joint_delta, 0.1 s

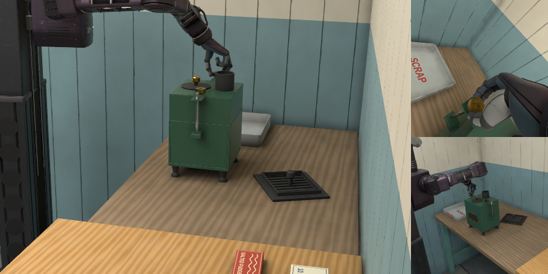R joints 99 25 -112 108 53 -61 85, 520 2 272, 0 0 -100, 98 22 0, 23, tips 13 20 104, 20 56 105, 5 55 105, -9 34 53, -17 33 47. Torso joints 712. Base. Camera 516 -1966 683, -1 95 -30, 100 2 3

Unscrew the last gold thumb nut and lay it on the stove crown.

R518537473480575668245485t501514497i499490498m499489497r500500498l500500498 B500500500
